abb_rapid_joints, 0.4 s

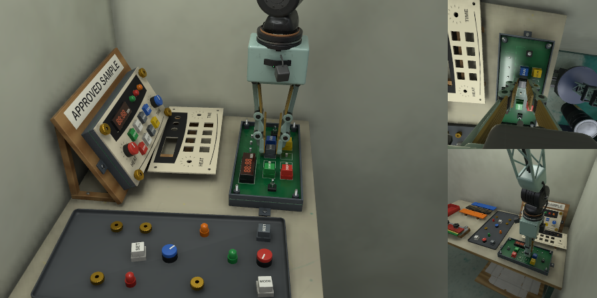R joints 15 38 115 0 27 75, 697 -184 58, 0 0 -100, -100 0 0, 26. Torso joints 145. Base. Camera 706 673 604, 10 -83 -56, -99 -12 0
MoveAbsJ [15.3,38.3,114.7,-0.4,26.8,75.3], vmax, fine, tool0;
g_MoveTo 25.8;
Set_torso [144.6];
Set_base [0.0,0.0,0.0];

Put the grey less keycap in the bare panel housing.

MoveAbsJ [12.7,36.0,115.1,-0.3,28.7,77.8], vmax, fine, tool0;
